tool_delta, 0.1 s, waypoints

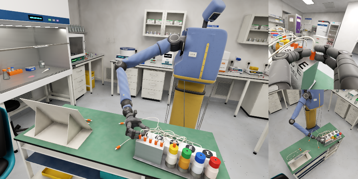R 71 558 660, 32 -1 -95, -94 -11 -31, 6, tips 0 -16 158, 15 12 159, -15 13 159. Base. Camera 718, 2 38 92, 100 -6 0

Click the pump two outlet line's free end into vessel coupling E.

R489497500500500497494t500514492i500489494m500488494 B500500500
